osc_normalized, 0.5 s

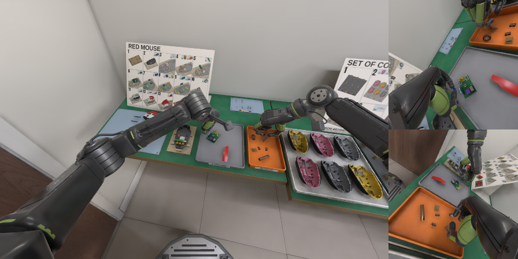R 497 -285 43, 0 -1 -100, 28 96 -1, 6, tips 17 32 107, 18 62 108, 6 44 74, -10 40 66, -22 39 60. L 536 -61 39, 5 11 -99, -82 57 2, 1, tips 18 -34 106, 19 -58 107, 7 -44 67, -10 -41 61, -22 -40 55. Base. Head 0 48. Camera 102 -2 523, 67 0 -74, 0 -100 0

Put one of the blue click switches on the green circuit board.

[0.000, 0.000, 0.000, 0.000, 0.000, 0.000, 0.89, 0.000, 0.000, 0.000, 0.000, 0.000, 0.000, 0.000, 0.000, 0.000, 0.000, 0.000, 0.000, 0.000, 0.000, 0.000, 0.039, -0.247, -0.087, 0.008, -0.007, -0.106, 1.00, 0.000, 0.000, 0.000, 0.000, 0.000, 0.000, 0.000, 0.000, 0.000, 0.000, 0.000, 0.000, 0.000, 0.000, 0.000, 0.000, 0.000, 0.000, 0.000, 0.000]
